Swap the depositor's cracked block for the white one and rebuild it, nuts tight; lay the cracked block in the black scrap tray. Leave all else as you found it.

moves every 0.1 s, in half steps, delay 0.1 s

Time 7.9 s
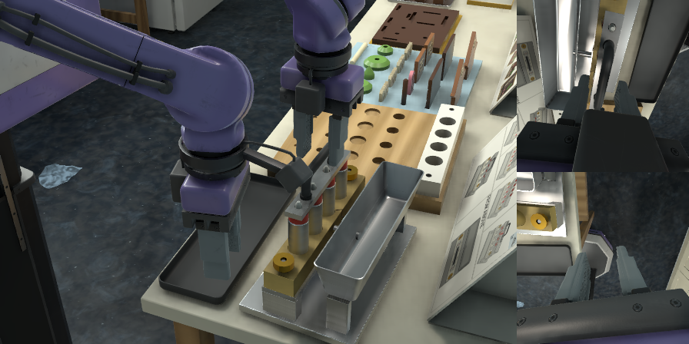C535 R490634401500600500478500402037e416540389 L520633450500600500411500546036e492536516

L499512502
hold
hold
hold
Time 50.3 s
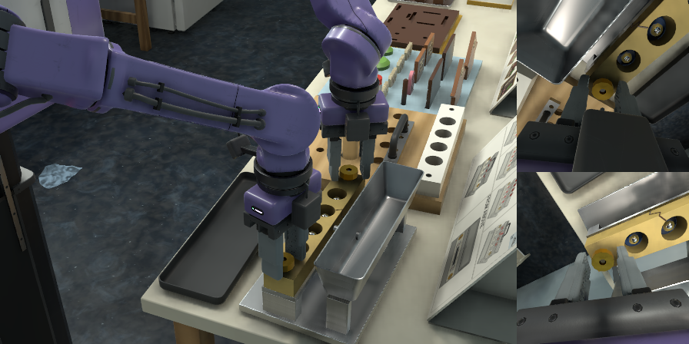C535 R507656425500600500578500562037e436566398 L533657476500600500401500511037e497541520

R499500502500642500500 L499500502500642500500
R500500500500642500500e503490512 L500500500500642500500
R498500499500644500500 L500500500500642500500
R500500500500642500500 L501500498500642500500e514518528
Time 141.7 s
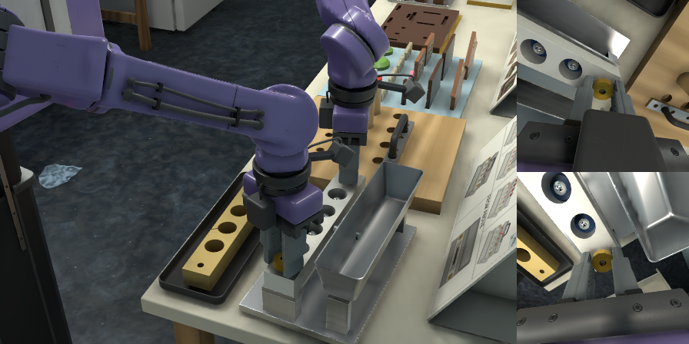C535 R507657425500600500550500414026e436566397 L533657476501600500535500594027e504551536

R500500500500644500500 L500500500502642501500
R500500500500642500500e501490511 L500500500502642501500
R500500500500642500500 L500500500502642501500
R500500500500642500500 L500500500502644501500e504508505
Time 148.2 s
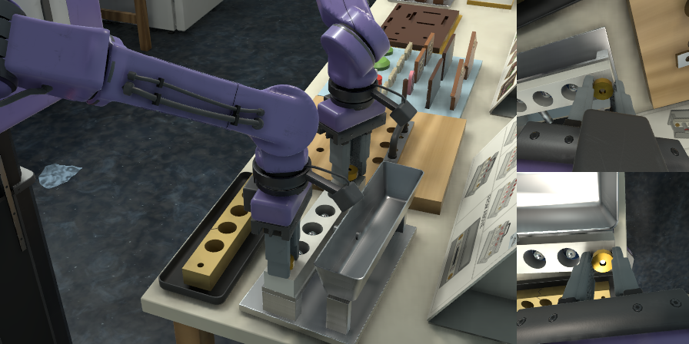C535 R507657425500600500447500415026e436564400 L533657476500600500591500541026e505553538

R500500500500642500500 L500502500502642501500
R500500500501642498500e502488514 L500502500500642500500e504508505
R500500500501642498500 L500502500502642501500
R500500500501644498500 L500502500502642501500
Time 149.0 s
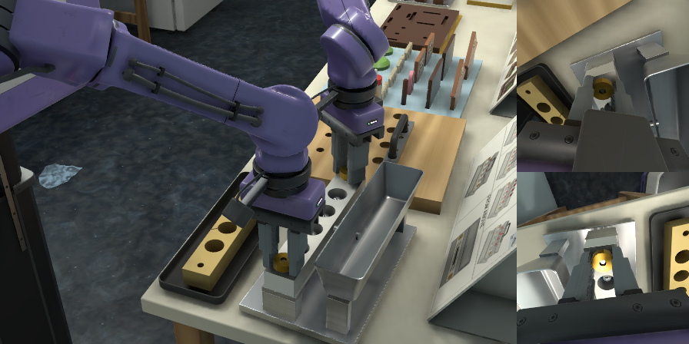C535 R507657425500600500419500558026e437561404 L533657476500600500536500407026e506556540

hold
L500502500500506500500
hold
hold
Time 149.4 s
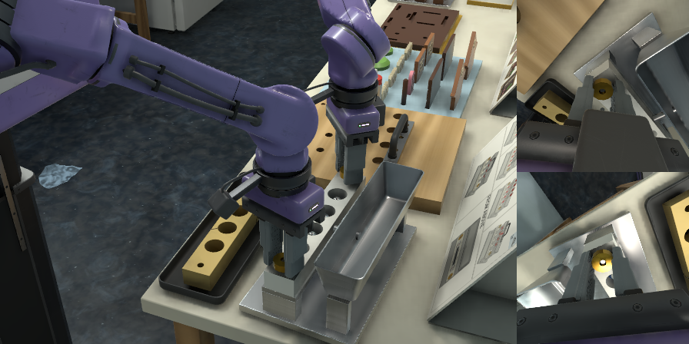C535 R507657425500600499426501567026e437561404 L533657476500600500524500403026e506556540

hold
R500500500500502500511 L500502500500502500511
hold
hold
hold
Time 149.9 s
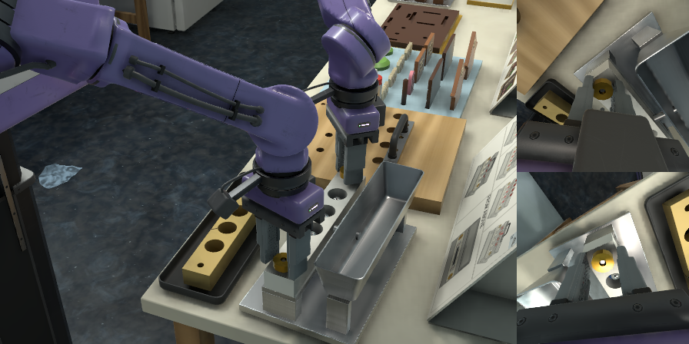C535 R507657425500600499427501568037e437561404 L533657476500600500524500403026e506556540

hold
L500500500
R500496500 L500496500
R500482500 L500482500
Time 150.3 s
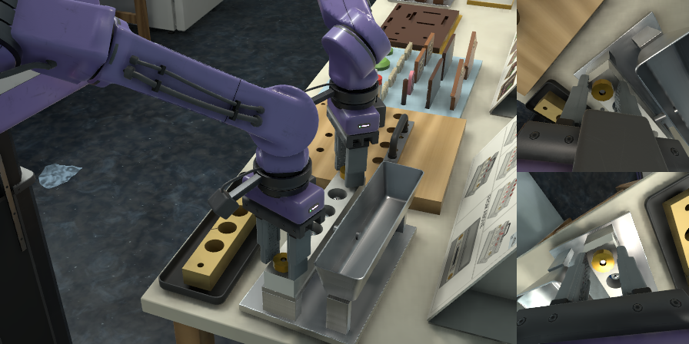C535 R507657425500600499427501568037e437561404 L533657476500600500523500403037e506556540

R495464496e490474500 L499472502500492500500
R484436482e474450488 L501466508500460500500e489478511
R468416463500500500540e457432474 L501468518500424500500e488476516
R451408439500500500540e439426455 L502474527500392500500
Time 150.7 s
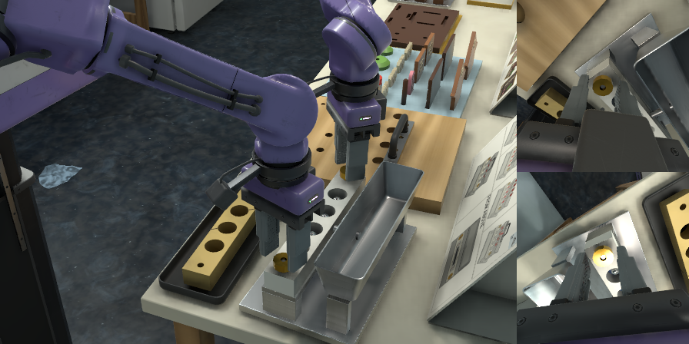C535 R506650424500600499427501568037e433554402 L534653476500600500534500406037e504553542

R437414421502500501540e426428445 L501480534500378500500
R428430411502500501517 L503486538501374498500
R428446411 L505488539501374498500
R441470429 L505492539500372500500
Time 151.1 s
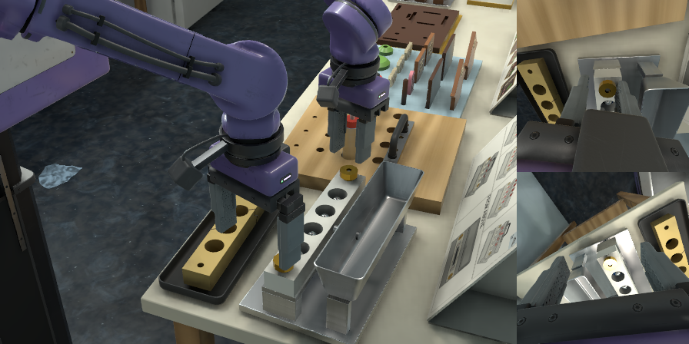C535 R496636411501600500427501568094e421542393 L534650482500600500586500450037e502551547

R460490451 L506492541500372500507
R480502474 L506494541500372500500
L506494541500372500500e484488523
L506496541500372500500
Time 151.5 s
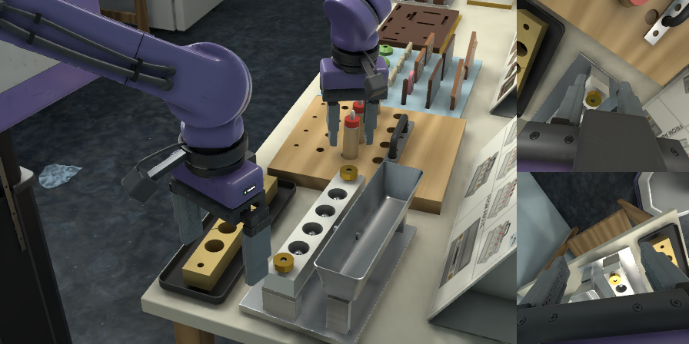C535 R489634402501600500427500568094e416541389 L535648489500600500598500522044e500550553

L504496541500372500500
R498500499 L504496541500374500500
L505496539500374500500
L506496541502372501500
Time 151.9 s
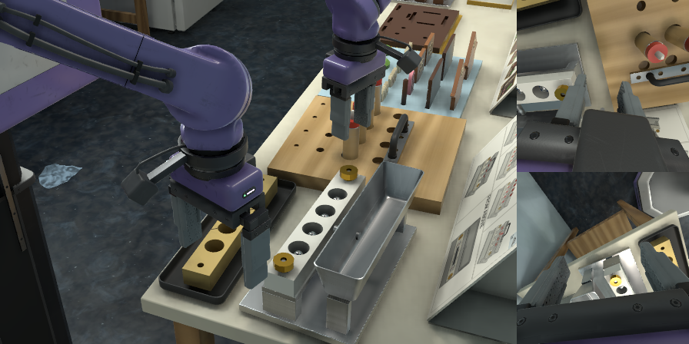C535 R489634402500600500427500568094e416541389 L536647496500600500556500583044e497549557

L506498541502372501500e485488516
L506498541503372500500
L505500539501374498500
L504500541501374498500
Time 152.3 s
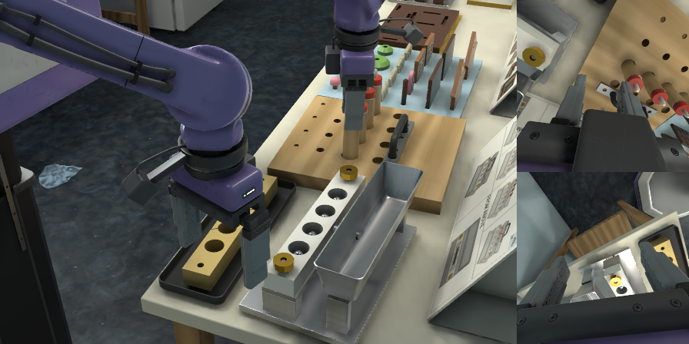C535 R489634402500600500427500568094e416541389 L537647503500600500485500599044e494547560

L504502541500372500500
L505502542500372500500
L506506541500380500500e488492509
L506510535500414500500
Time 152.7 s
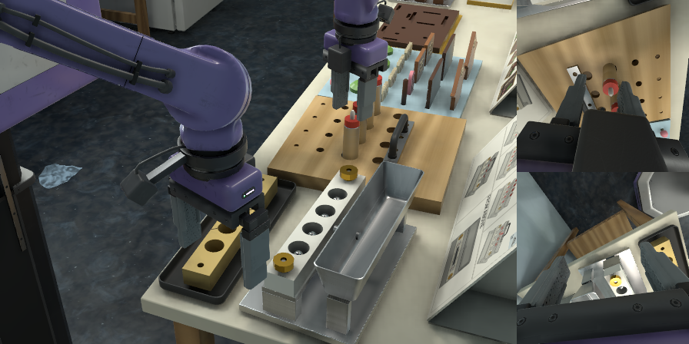C535 R489634402500600500427500568094e416541389 L537647510500600500421500562044e492546564

L502514530502452501500
L502510517
hold
L500502503
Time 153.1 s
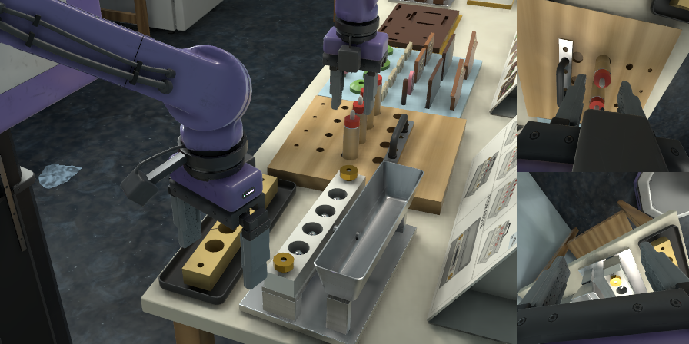C535 R489634402500600500427500568094e416541389 L538649514500600500407500536044e491546565

hold
hold
L500518500
L500538500
L499564502
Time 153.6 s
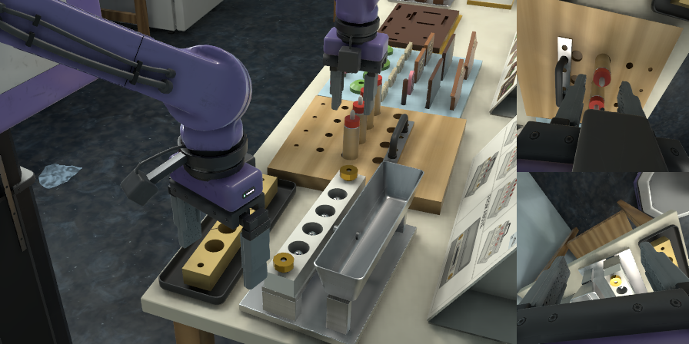C535 R489634402500600500427500568094e416541389 L538651514500600500407500536044e492547564

L500574500
L499566502
L500546500
L500524500
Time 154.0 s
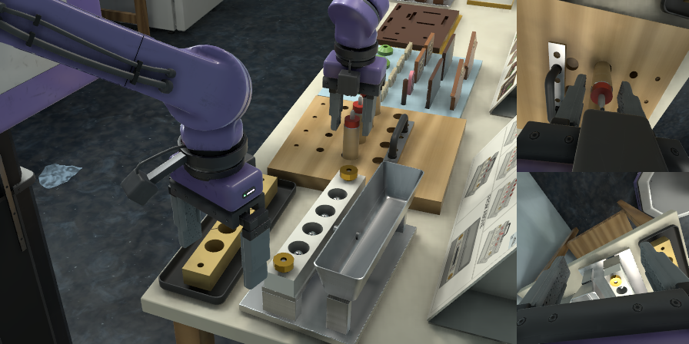C535 R489634402500600500427500568094e416541389 L538662515499600500407499536044e497552562

L500510500
hold
hold
hold
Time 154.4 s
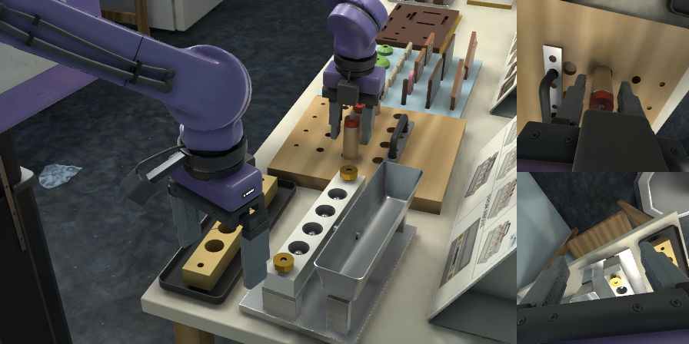C535 R489634402500600500427500568094e416541389 L538664515500600500407500536044e497553562

L500500500500500500460
L498500499500500500460
L498500499500500500464
hold
L500498500
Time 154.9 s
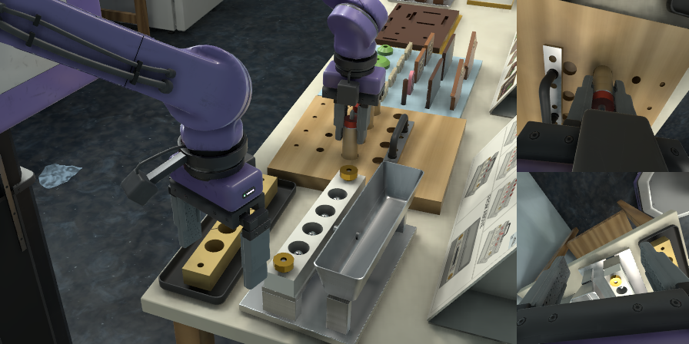C535 R489634402500600500427500568094e416541389 L538664515500600500407500536028e498553562

L500486500
L500468497
L494438482500502500500
L487418465
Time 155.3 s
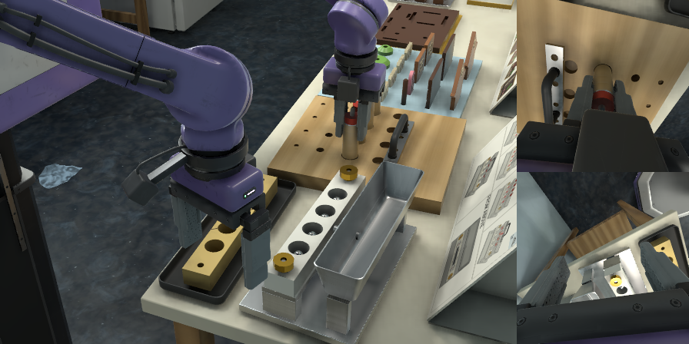C535 R489634402500600500427500568094e416541389 L538660514500600500407500536028e496551563

L476410436500504500500
L470420411500504500500
L464438391500506500500
L461454381
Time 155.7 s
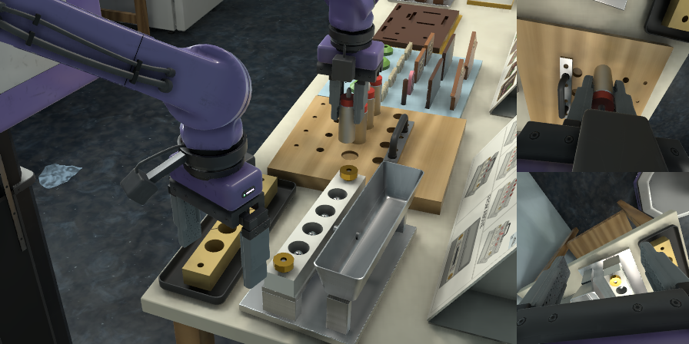C535 R489634402500600500427500568094e416541389 L534646501500600500408500538028e494544558

L459468377500506500500e514476417
L456476374e516480408
L455484372500506500500e515486403
L455490372e514496404
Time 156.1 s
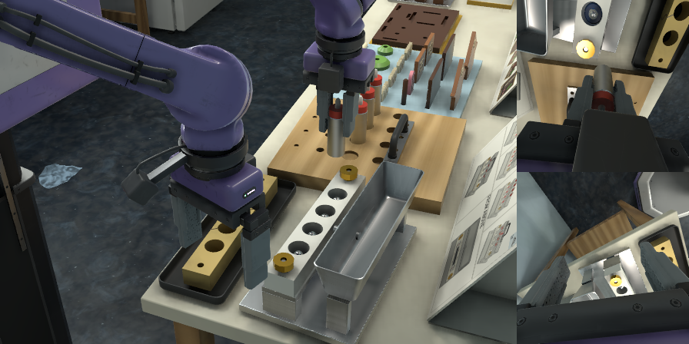C535 R489634402500600500427500568094e416541389 L527642480500600501409500541028e496540543

L458496371497504500500e511502402
L458500371497504500500
L458504371497506500500
L455508372
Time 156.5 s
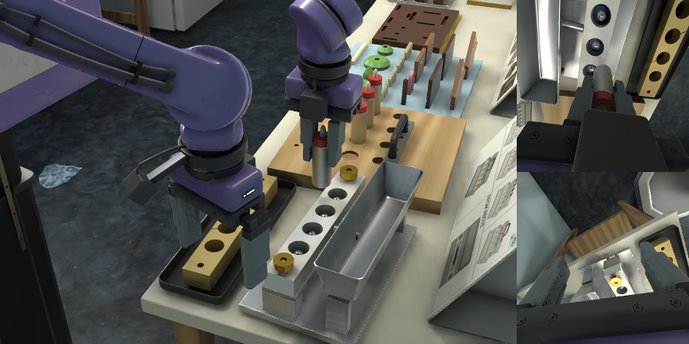C535 R489634402500600500427500568094e416541389 L520641459500600501410500544028e498541525

L457514376497504500500
L461518384497504500500
L470520411
L481520440
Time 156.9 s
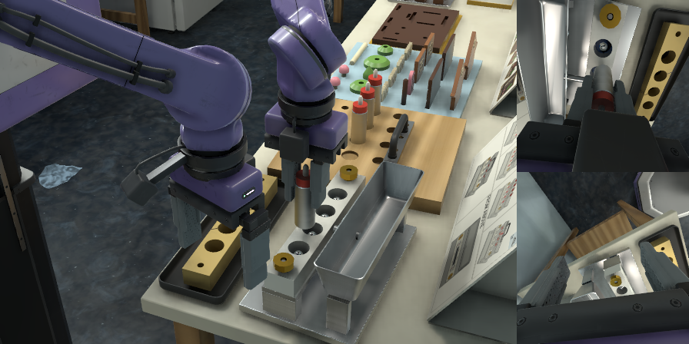C535 R489634402500600500427500568094e416541389 L513644439500600501411499546028e498546509

L491514470498500499500
hold
hold
hold
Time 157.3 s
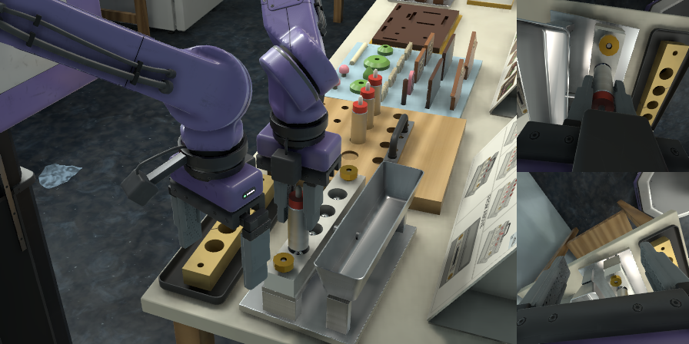C535 R489634402500600500427500568094e416541389 L512646435500600500411500546028e497548505

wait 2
L502502501
L502506501
L502510501
L500512500
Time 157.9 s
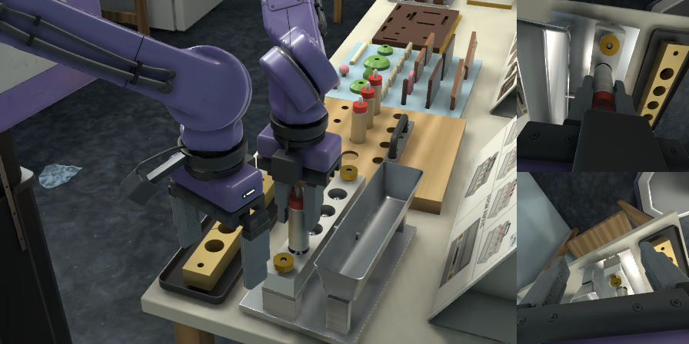C535 R489634402500600500427500568094e416541389 L512647435500600500411500546028e498548505

L500514500
L500514500
L500514500
L500512500
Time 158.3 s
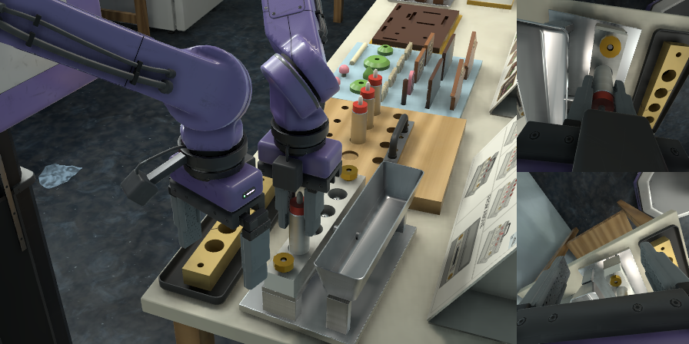C535 R489634402500600500427500568094e416541389 L513649435500600500411500546028e498550504

L500512500
L500514500
L500514500
L500512500
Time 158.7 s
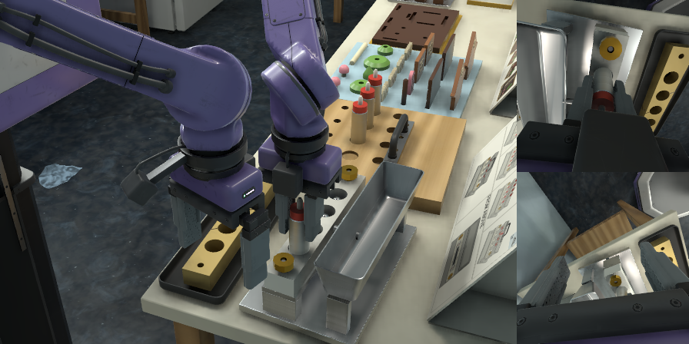C535 R489634402500600500427500568094e416541389 L513652435500600500411500546028e499551504

hold
hold
L500502500500500500517
hold
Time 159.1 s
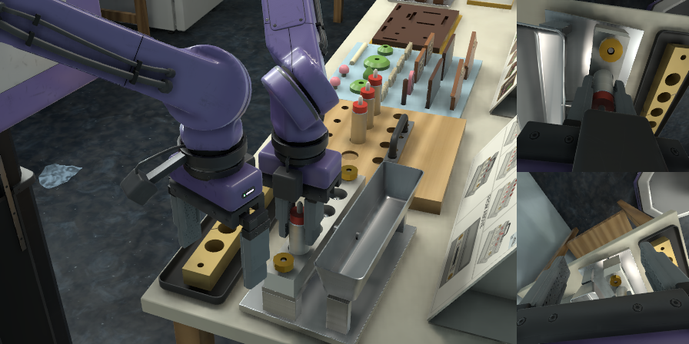C535 R489634402500600500427500568094e416541389 L513653435500600500411500546028e499551504

hold
hold
L498496499
L498484499
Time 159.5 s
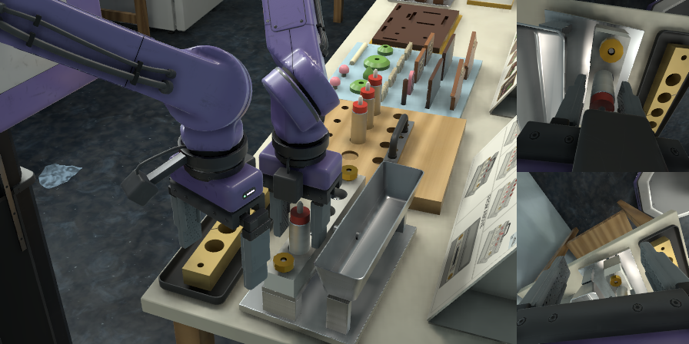C535 R489634402500600500427500568094e416541389 L513653435500600500411500546045e499551503

L500466500
L502440507
L505422519500498500500
L516422551e489448560
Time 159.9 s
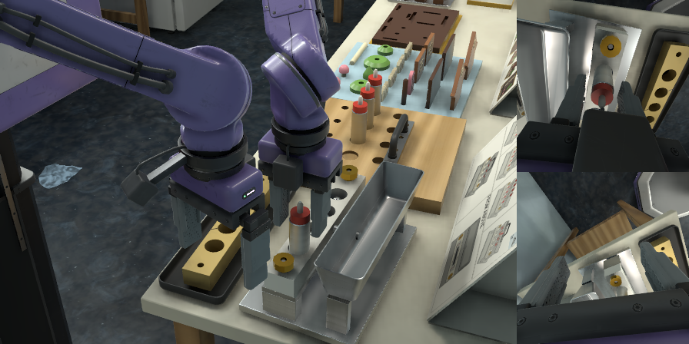C535 R489634402500600500427500568094e416541389 L513645436500600500411500546045e498547507

L528436585500496500500
L539460616
L545478628500496500500
L545492634502496501500
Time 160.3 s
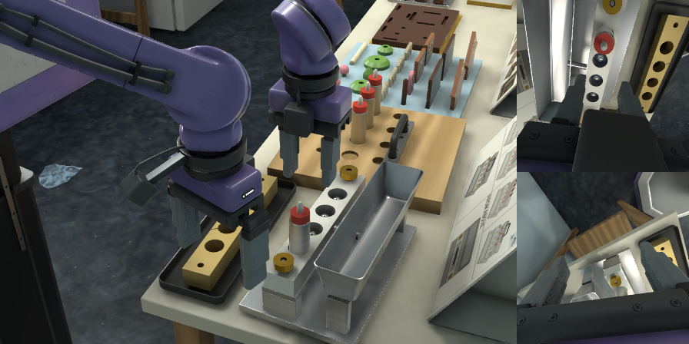C535 R489634402500600500427500568094e416541389 L518636452501600499410501544045e497540523

L545500634502494501500
L545508634
L545514634503496500500
L544518636503496500500e483508596
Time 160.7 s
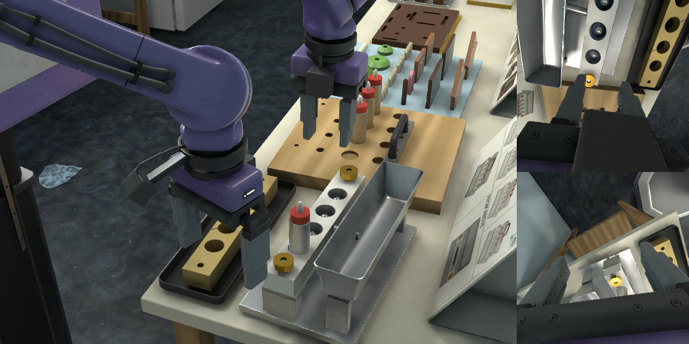C535 R489634402500600500427500568094e416541389 L526636475500600499409500542045e496540542

L544520636503494500500e480510591
L545524634e478514587
L545526634502494501500e478520584
L545530634
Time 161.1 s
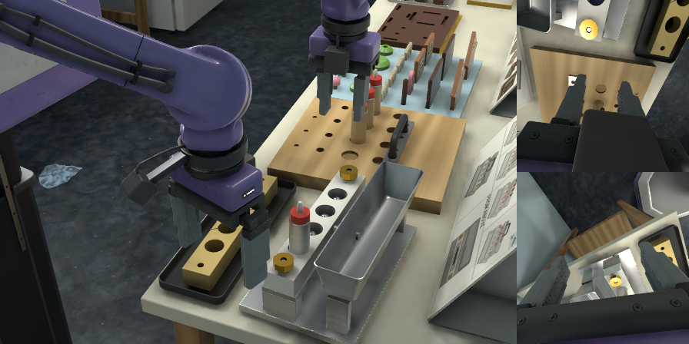C535 R489634402500600500427500568094e416541389 L533640497500600499408500539045e493542557

L546532632503496500500
L545534628503496500500
L541536620
L530534595
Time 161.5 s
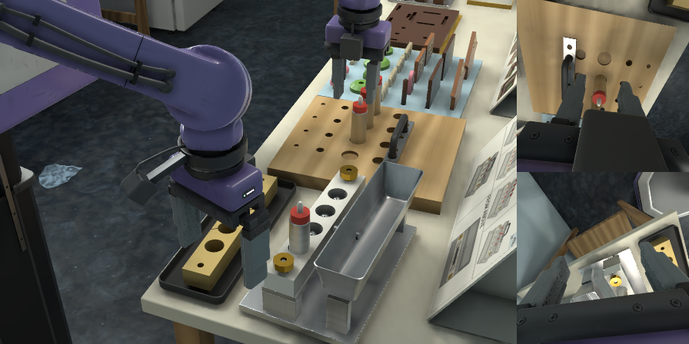C535 R489634402500600500427500568094e415541389 L540645519500600499407500537045e489547569

L522530566501498498500
L513520535
hold
hold
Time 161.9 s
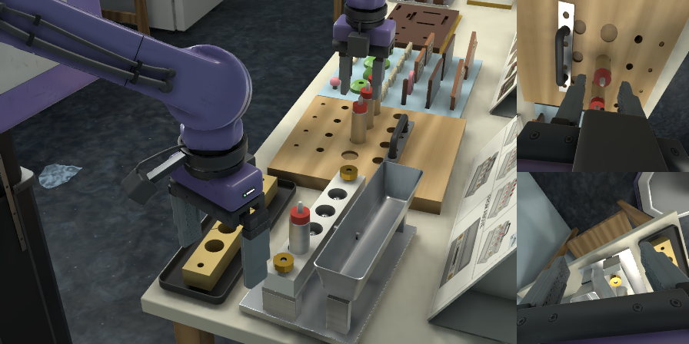C535 R489634402500600500427500568094e415541389 L543649527500600499407500536045e488550572

hold
hold
L499518502
L499540502
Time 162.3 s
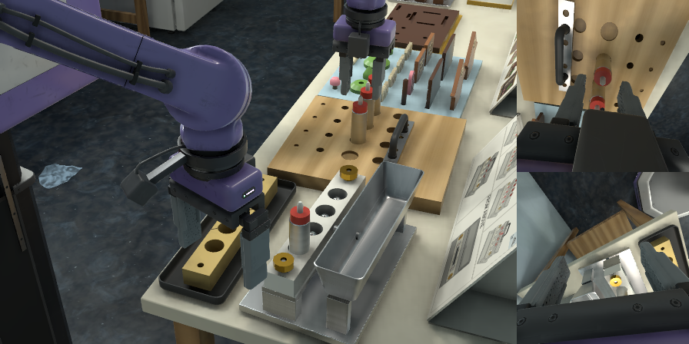C535 R489634402500600500427500568094e416541389 L543650527500600500407500536045e488550572

L497564500
L500574500
L500566500
L500548500
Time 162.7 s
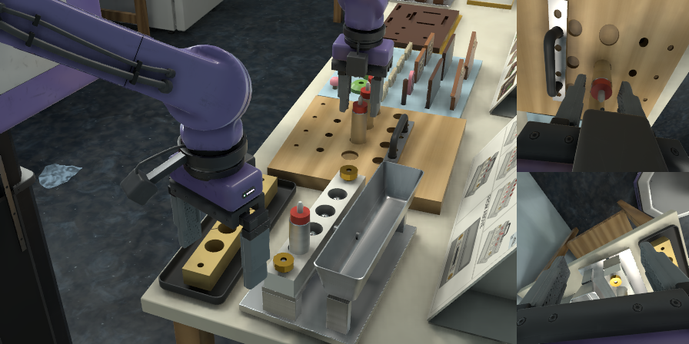C535 R489634402500600500427500568094e416541389 L543661527500600500407500536045e492555571

L500524500
L498510499
hold
hold
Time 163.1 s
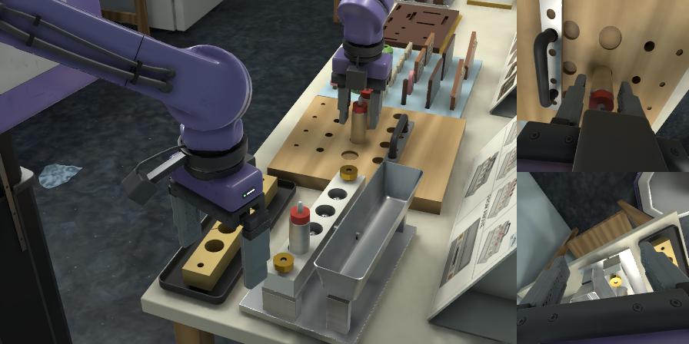C535 R489634402500600500427500568094e416541389 L543664527500600500407500536045e494557571

hold
L500500500500500500460
L500500500500500500460
L500500500500500500460
L500500500500500500490
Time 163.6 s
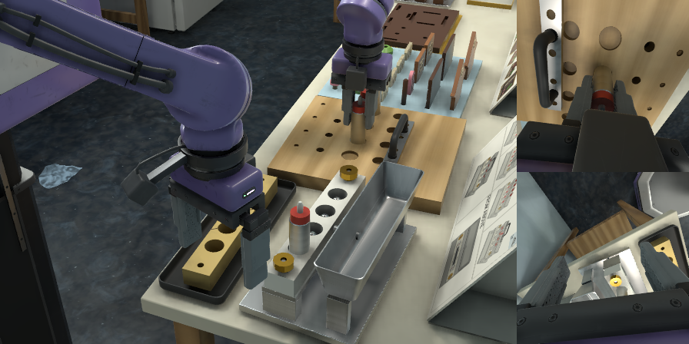C535 R489634402500600500427500568094e416541389 L543664527500600500407500536028e494557571

L500498500500500500490
L500486500500500500490
L498468496
L493442477500502500500e486464492
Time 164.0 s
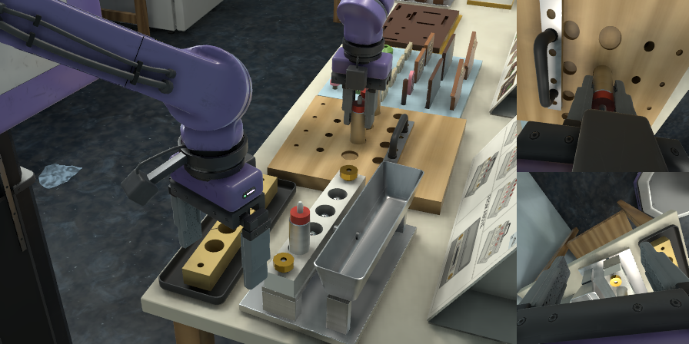C535 R489634402500600500427500568094e416541389 L543663527500600500407500536027e493556571

L482424451500504500500
L473420421502504501500
L467428399502504501500
L463444385502504501500
